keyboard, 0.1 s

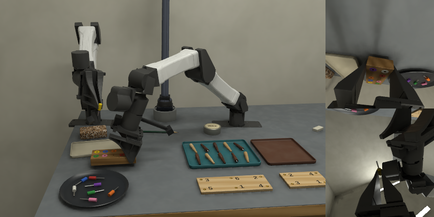R -194 320 956, 50 2 -87, 85 15 50, 9. L -101 490 965, -37 93 -1, 9 3 -100, 60. Camera 517, 0 33 95, 100 1 0

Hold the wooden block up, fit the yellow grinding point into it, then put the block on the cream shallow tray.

R> x9 L> r9 w3 i2 q1 j1 x10
